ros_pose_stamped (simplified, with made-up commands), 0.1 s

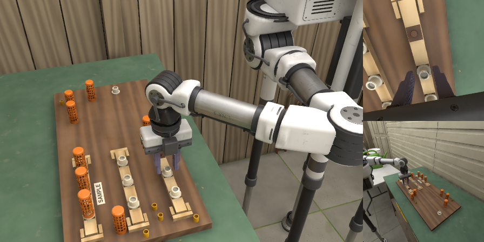R 551 132 62, 0 0 -100, -100 -1 0, 34. Base. Camera 708 753 702, -24 -75 -62, -95 30 0
pose: {position: {x: 0.5507, y: 0.1319, z: 0.0619}, orientation: {x: -0.710, y: 0.704, z: -0.002, w: 0.000}}
gripper: {position: 0.0340}
base: {forward: 0.0000, left: 0.0000, turn_left: 0.000}

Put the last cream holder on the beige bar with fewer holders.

pose: {position: {x: 0.5525, y: 0.1210, z: 0.0996}, orientation: {x: -0.710, y: 0.704, z: -0.001, w: 0.000}}
base: {forward: 0.0001, left: 0.0000, turn_left: 0.000}
